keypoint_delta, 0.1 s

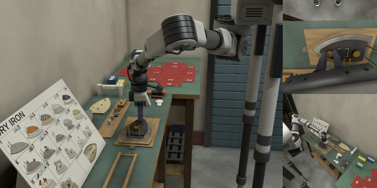R -20 548 1166, 1 100 0, 4 0 -100, 20. Base. Camera 1399, -1 36 93, 100 3 0

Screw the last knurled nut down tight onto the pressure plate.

R500499500509500490489500510 B500500500
